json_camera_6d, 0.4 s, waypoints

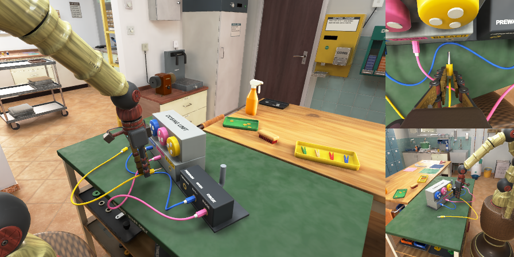R -165 144 778, 10 87 49, 50 38 -78, 14. Base. Camera 531, 1 -90 -43
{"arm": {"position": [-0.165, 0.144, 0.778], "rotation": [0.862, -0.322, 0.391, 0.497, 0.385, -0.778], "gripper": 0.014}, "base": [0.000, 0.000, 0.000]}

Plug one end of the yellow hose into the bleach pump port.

{"arm": {"position": [-0.163, 0.153, 0.782], "rotation": [0.859, -0.330, 0.391, 0.501, 0.384, -0.776], "gripper": 0.000}, "base": [0.000, 0.000, 0.000]}
